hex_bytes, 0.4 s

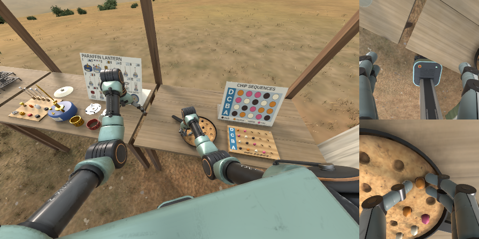R 51 754 447, 0 100 0, -98 0 18, 20, tips 0 -19 146, 12 18 146, -12 18 146. L -282 526 447, 0 100 0, 97 0 24, 126, tips 0 75 145, 12 -74 147, -12 -74 147. Base. Camera 793, 0 79 61, 100 0 0

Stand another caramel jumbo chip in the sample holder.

800800800800800800F588008787FF80079C80B80079C80B800800800800800800000800800800800800800800800800800800800
